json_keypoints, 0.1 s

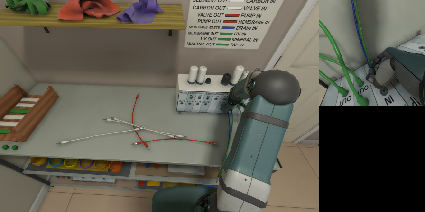R 623 -258 878, 46 -68 -58, 2 66 -75, 0, tips 18 37 105, 19 54 107, 7 44 64. Base. Head 2 48. Camera 18 175 1559, 67 2 -74, 4 -100 0
{"arm": {"points": [568.6, -176.5, 947.5, 623.2, -264.2, 885.6, 623.5, -251.1, 870.5], "thumb": [18.4, 37.4, 104.7], "index": [19.0, 53.6, 106.8], "middle": [6.7, 44.5, 64.0]}, "base": [0.0, 0.0, 0.000], "head": [0.036, 0.839]}

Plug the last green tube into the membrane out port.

{"arm": {"points": [569.8, -177.3, 949.4, 624.1, -267.6, 890.3, 624.6, -249.6, 869.7], "thumb": [17.4, 28.4, 107.7], "index": [17.0, 64.6, 107.8], "middle": [6.7, 43.9, 71.7]}, "base": [0.2, 0.0, 0.001]}
